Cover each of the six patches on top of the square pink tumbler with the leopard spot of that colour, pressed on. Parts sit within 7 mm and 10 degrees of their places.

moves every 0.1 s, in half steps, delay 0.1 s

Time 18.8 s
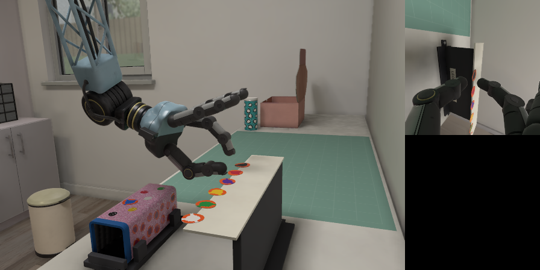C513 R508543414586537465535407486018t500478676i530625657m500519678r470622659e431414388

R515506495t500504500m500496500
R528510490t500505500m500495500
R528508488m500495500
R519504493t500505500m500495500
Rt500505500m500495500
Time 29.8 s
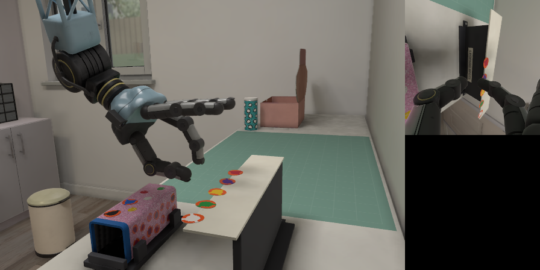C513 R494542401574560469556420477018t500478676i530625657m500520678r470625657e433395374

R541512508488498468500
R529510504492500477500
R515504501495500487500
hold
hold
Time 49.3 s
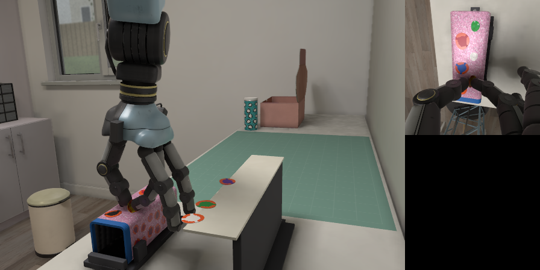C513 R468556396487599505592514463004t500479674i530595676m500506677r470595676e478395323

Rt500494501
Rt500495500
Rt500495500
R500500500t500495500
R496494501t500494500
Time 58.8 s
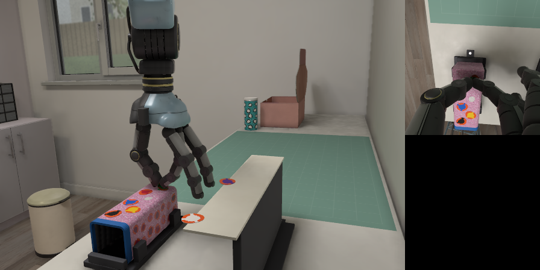C513 R477556420494600502592507463000t500489675i530594676m500508677r470594676e476403339

Rm500491496
hold
hold
Rt500497499m500505502
hold
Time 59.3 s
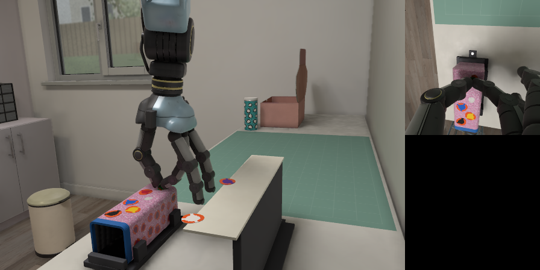C513 R477556420488599505592513463000t500489675i530594676m500508677r470594676e483407333

Rt500497499
Rt500497499m500505502
Rt500497499
Rt500496499
Rt500496500
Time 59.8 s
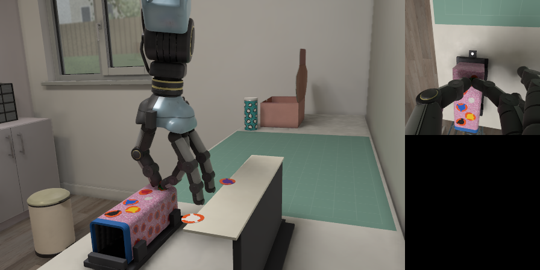C513 R477556420488599505592513463000t500485674i530594676m500508676r470594676e483408333

hold
hold
hold
Rt500492502m500504502
Rt500491503m500505502
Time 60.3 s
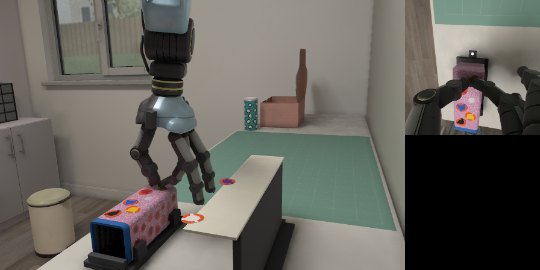C513 R477556420488599505592513463004t500481674i530594676m500508676r470594676e483408333

Rt500490503
Rt500492502
R497504499t500495500
R497498499t500496499
R496494501t500496499m500505502
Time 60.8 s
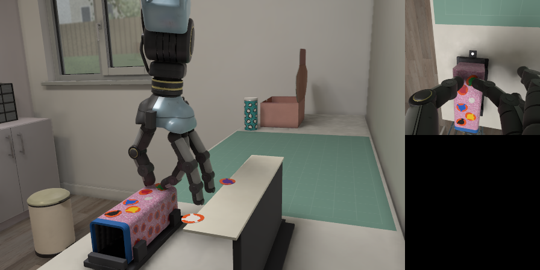C513 R477556420488599505592513463016t500470677i530594676m500509676r470594676e483408333

R489494504t500495500m500505502
R481498507t500497500
R483504506t500498500m500501500
R492508503m500499500
R498508501m500498500
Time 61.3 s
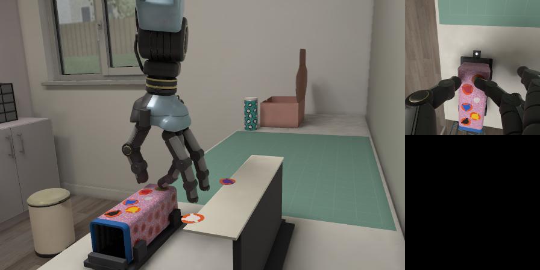C513 R474556421488599505592513463024t500465676i530594676m500513678r470594676e482407334

Rm500499500
R500500500
R503496497m500501501
R509496495
R511498496
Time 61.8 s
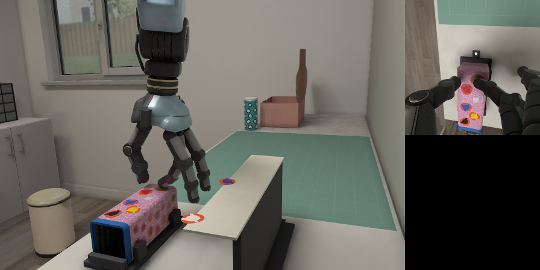C513 R475556421488599505592513463024t500465676i530594676m500512678r470594676e482407334

R509506497
R504510499
R496508501
R489506504e495500510
R479504508e490496514
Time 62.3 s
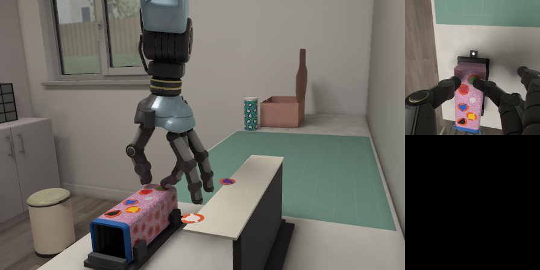C513 R476556420488599505592513463022t500465676i530594676m500510677r470594676e483407333

R472504510e489498517
R477504508e494500513
Re499502504
Rm500501500
hold
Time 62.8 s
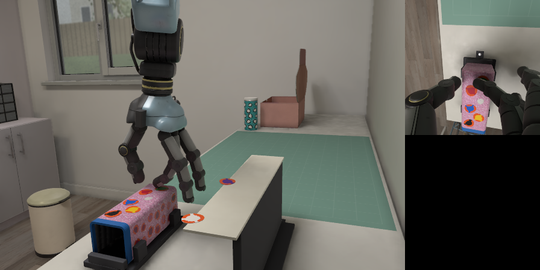C513 R472556422488599505592513463022t500465676i530594676m500510677r470594676e481406336

R497502499t500502500i500530481m500509501r500530480
R496492499495500491500t500506500
R496480499490500478500t500509500i500523484
R492472496487500469500t500511500
R496472484485500465500t500502499i500502498m500497499r500502499e402434563
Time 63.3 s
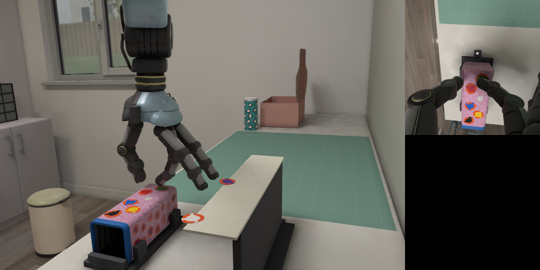C513 R472554422497600501593503462024t500471676i530623658m500518678r470623658e476402340

R503476467484500463500t500506497i500496504m500487495r500499502
R506480453484500463500t500502500i500501499m500502500r500501500
R508482440484500461500t500503500i500501500m500500501r500499501
R510482433484500461500t500507499i500498502m500494498r500497503
R510482428484500461500t500499501i500502498m500504502r500500499
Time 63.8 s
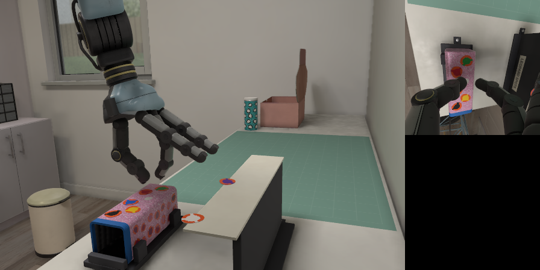C513 R474548410529595488588468464015t500477675i530623659m500515677r470623658e452388353

R514480422484500461500t500499501m500504501r500502498
R517482413484500461500t500499501m500508502
R519482406484500461500m500504501
R517484400484500461500
R518488402482502462500
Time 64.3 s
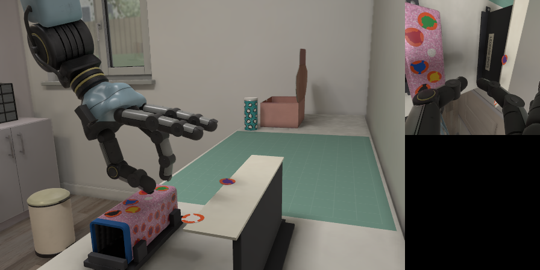C513 R479543388558578477572437471017t500478676i530624657m500519678r470625657e435382360

R518496408482502462500
R517504417484502461500
R516508426484500461500
R512510434484500463500
R509510448487500469500e492570560
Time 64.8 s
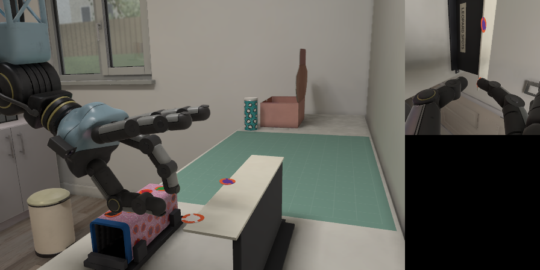C513 R484542366580551467547414481018t500478676i530625657m500519678r470625657e427390373

R506508464490500478500
R505506479493500488500
hold
hold
hold
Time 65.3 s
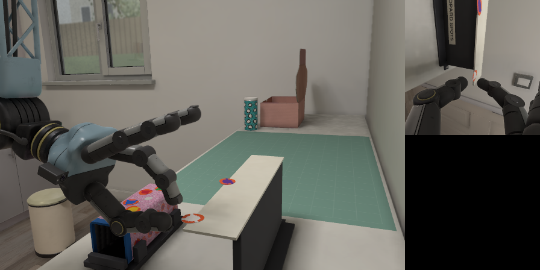C513 R485544360586537465535407486018t500478676i530625657m500519678r470625657e426402382

R515504495t500501500m500498500
R528508490t500504500m500495500
R530508489m500495500
R519502493t500504500m500495500
R508500497t500504500m500495500
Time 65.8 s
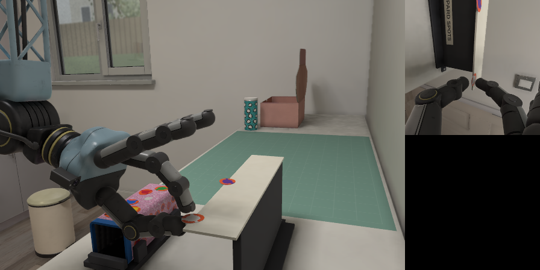C513 R490545358586537465535407486010t500481676i530625657m500515678r470625657e429403382

Rt500504500m500495500
Rt500504501m500495500
Rt500504501m500495500
Rt500505500
Rt500501499m500498499
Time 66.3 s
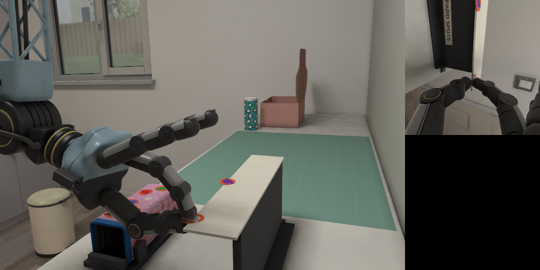C513 R491545358586537465535407486000t500487676i530625657m500509679r470625657e429403382

Rt500508496i500497503m500487493r500497503
Rt500515493i500493506m500476487r500493506
R500498500t500520490i500493506m500469482r500493506
R500488500503500508500i500492506r500492506
R498478501507500514500i500492506r500492506
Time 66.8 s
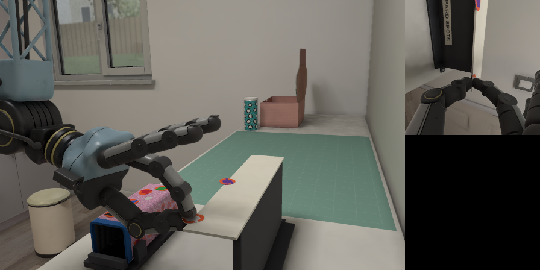C513 R491545357586538465535407486000t500489675i530618663m500507678r470618662e429403382

R497472499509500520500i500492506r500492506
R498474501510500526500i500492505r500492505
R497482514510500528500i500492505r500492505
R490488531512500528500i500493504r500493504
R480494563512500528500i500493504r500493504
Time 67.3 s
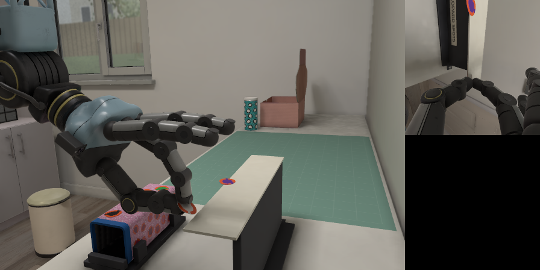C513 R490540359576558469553418479000t500489675i530606671m500507677r470606671e431386367

R473494589513500529500
R468498601512500528500i500495502r500495502e505478473
R468502601509500524500e510492486
R468516599508500521500i500497501r500496502e512510504
R466528600509500518500i500496502r500496502e515524518
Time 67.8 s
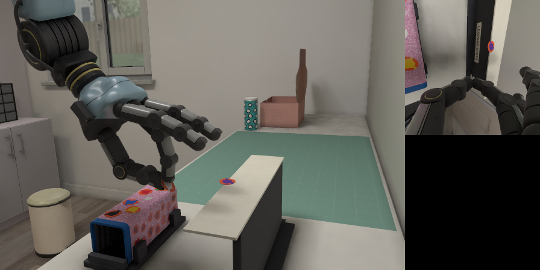C513 R482540383560576475571435472000t500489675i530598675m500507677r470598675e431379359

R466536595507500514500e518536527
R469540590507500512500e518540532
R473538573504500511500e515538529
R479528554503500509500
R489514528
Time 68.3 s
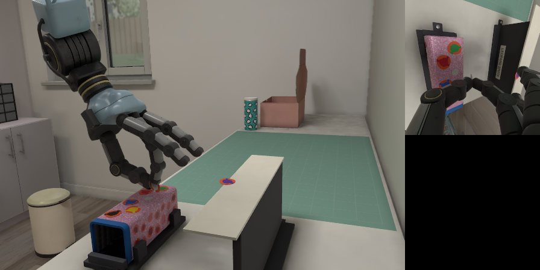C513 R474549406550584478578445468000t500489675i530594677m500507677r470595676e435388366

R496504508503498501500
hold
hold
R502508499505500515500t500516492m500473485
R503516501513500529500t500513494m500478489
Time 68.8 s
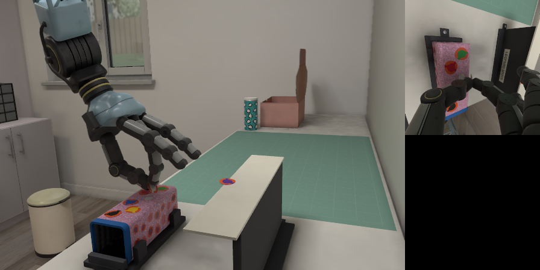C513 R472551408549585480579448468000t500489675i530594677m500507677r470595677e436389368

R506514500516500537500t500511495m500481491
R502508499516500539500t500510496m500483492
R500504500516500537500t500509496m500485493e573498431
R504504499515500535500t500508497m500486494
R503506501514500533500t500507497m500487494
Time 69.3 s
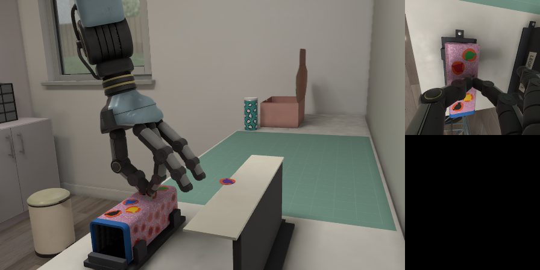C513 R472554408519598492591479463000t500489675i530594677m500507678r470595677e453388353

R504506499514500533500
R506510498514500533500m500488494
R505516496514500533500t500507497m500488495
R506516498512500528500
Rm500489495
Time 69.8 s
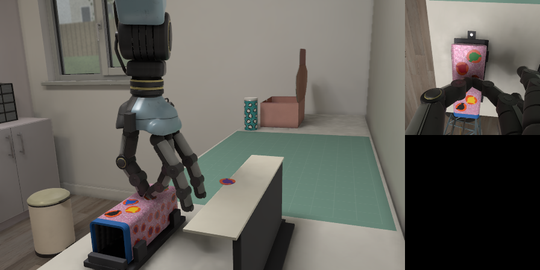C513 R473556408492600503592509463000t500489675i530594677m500507678r470595677e475396334

Rt500507497
hold
hold
Rt500497499m500505502
hold
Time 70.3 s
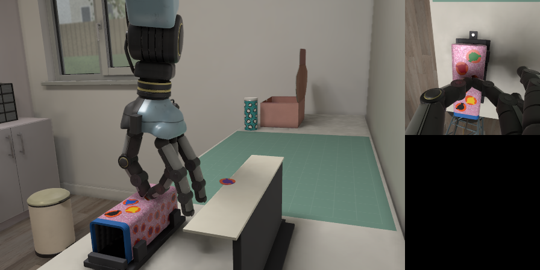C513 R473556408488599505592513463000t500488675i530594677m500507677r470595677e480400329

Rt500497499
Rt500497499
Rt500497499
Rt500496499
hold
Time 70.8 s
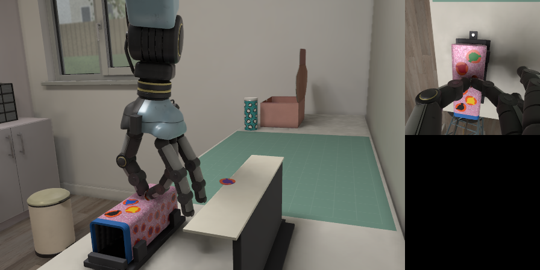C513 R473556408488599505592513463000t500484674i530594677m500507677r470595677e480400329

hold
hold
Rt500493502m500505502
Rt500492502
Rt500492502
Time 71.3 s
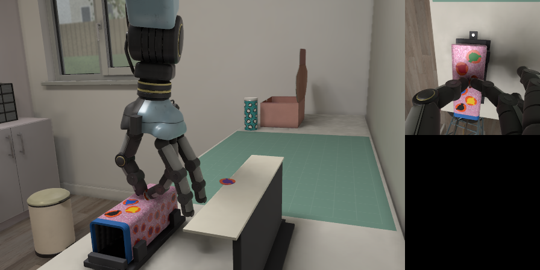C513 R473556408488599505592513463004t500479674i530594677m500506676r470595677e480400329

Rt500493501
Rt500494501
Rt500494500
Rt500495500
Rt500496500
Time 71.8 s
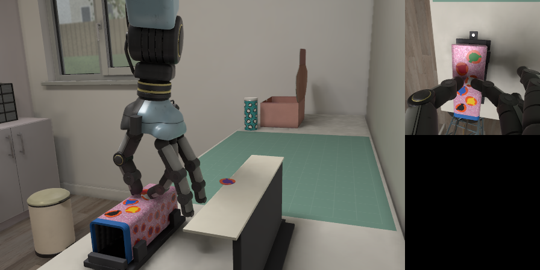C513 R473557408488599505592513463014t500469676i530594677m500506676r470595677e480400329

R500498500
R498494501
R489494504m500505502
R479498508m500504502
R481504507t500499500m500502501
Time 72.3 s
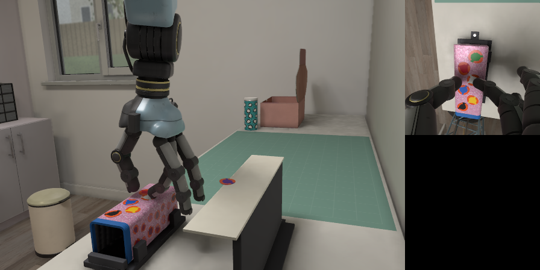C513 R471556409488599505592513463021t500467676i530594677m500511678r470595677e479400329

R492510503m500501500
hold
hold
R499500498
R503496497
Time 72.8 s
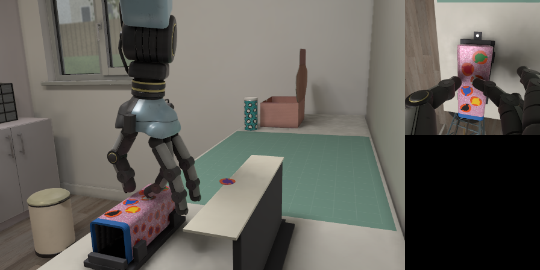C513 R470556409488599505592513463021t500466676i530594677m500510677r470595677e479400330

R509496495
R512500493
R509506497
R502510499
R496508501e498502507
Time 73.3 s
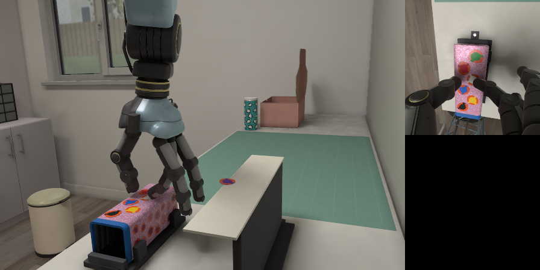C513 R472556408487599505592513463021t500466676i530594677m500511677r470595677e480400329

R489506504m500501501e493500511
R480506509m500501501e491498516
R472506512e492500518
R479506508e496500512
Re499502504
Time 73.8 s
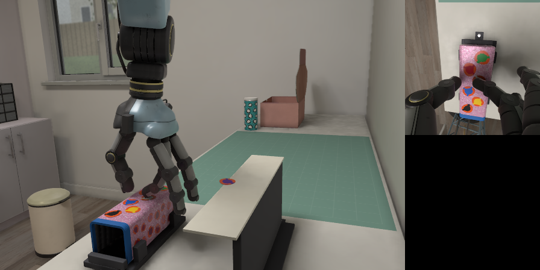C513 R468556410488599505592513463021t500466676i530594677m500510677r470595677e478399331

R496504499501500502500m500501501
hold
R496502501t500508500i500521488m500516501r500521488
R496492501499500496500t500505500m500521501
R496476501497500492500t500504500i500517490m500523501r500517489
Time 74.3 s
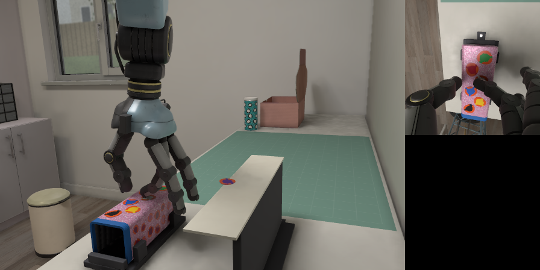C513 R468556410488599505592513463022t500469676i530605671m500514676r470606671e478399331

R492458503496500489500i500514489r500514489
R491446503494500489500i500510491m500501500r500511491
R485432505494500489500i500505496m500495500e444442505
R477422508494500489500i500503497
R474418510496500489500i500505496
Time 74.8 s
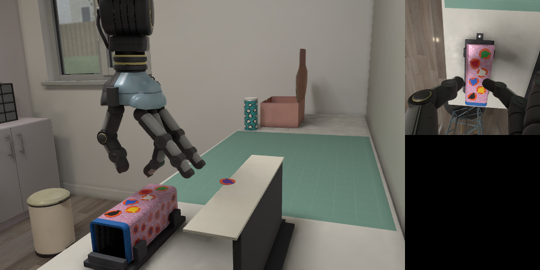C513 R466543411497600501593503462035t500471676i530621661m500529678r470624657e468388333

R474424510497500491500
R480442509496500495500
R485460505497500497500i500501499
R493480505
hold
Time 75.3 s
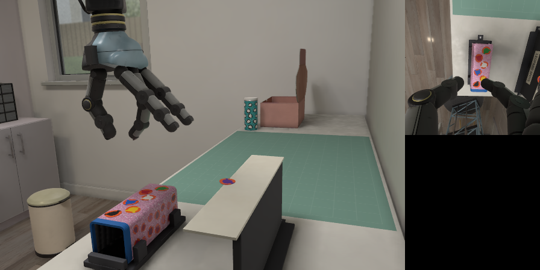C513 R460527413504600499592496462033t500471676i530624657m500527678r470625657e456376332

hold
hold
hold
hold
hold
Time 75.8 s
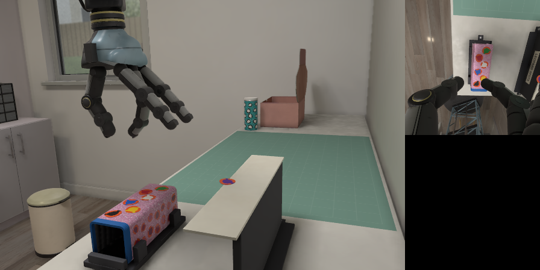C513 R460527413503600498593496462033t500471676i530625657m500527678r470625657e455376332

hold
hold
hold
hold
hold
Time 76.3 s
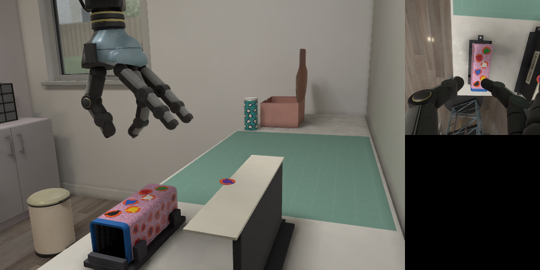C513 R460527413503600498593496462033t500471676i530625657m500527678r470625657e455376332

done
